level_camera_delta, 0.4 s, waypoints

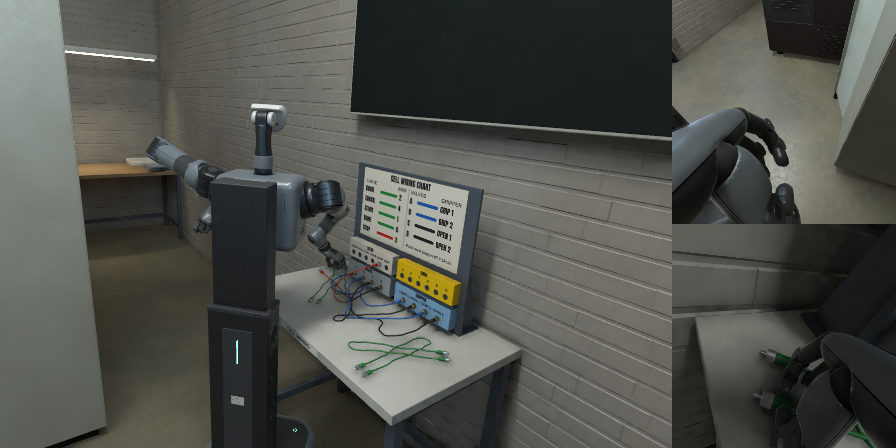R 46 803 1994, 1 95 31, 98 5 -18, 1, tips 16 32 108, 25 55 109, 6 45 63, -14 43 56. L -578 584 1815, -39 87 32, 24 -24 94, 8, tips 17 -29 107, 25 -64 108, 6 -43 74, -13 -40 67. Base. Camera 807, 2 27 96, 100 -6 0

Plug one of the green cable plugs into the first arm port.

R485471491500491500499t504516493i499485491m500500500r500500500 L500499500500500500501t500500500i500500500m500500500r500500501 B500500500
